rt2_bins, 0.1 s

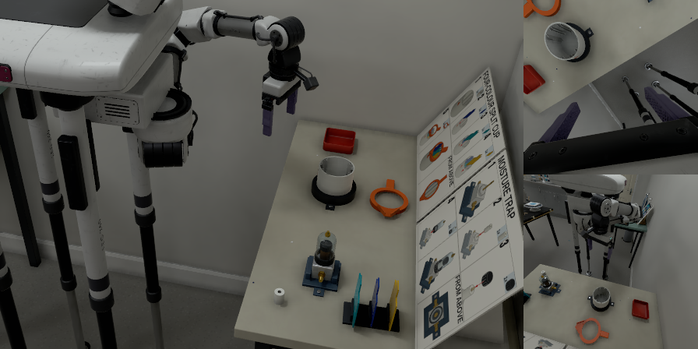R 477 177 242, -1 1 -100, -33 -94 0, 110. Base. Camera 635 -1119 1037, -12 80 -59, 98 18 4

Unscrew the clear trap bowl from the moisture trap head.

0 137 112 127 128 128 95 0 128 128 128
